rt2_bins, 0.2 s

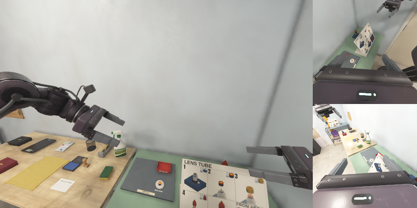R 398 -323 501, 60 71 -37, 75 -66 -5, 110. L 489 110 563, 12 -81 -57, -99 -9 -7, 110. Base. Head -3 16. Camera 150 -5 759, 96 -6 -28, -6 -100 0

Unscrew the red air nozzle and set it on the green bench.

0 128 129 128 128 128 128 0 128 129 128 128 128 128 0 136 130 137 128 128
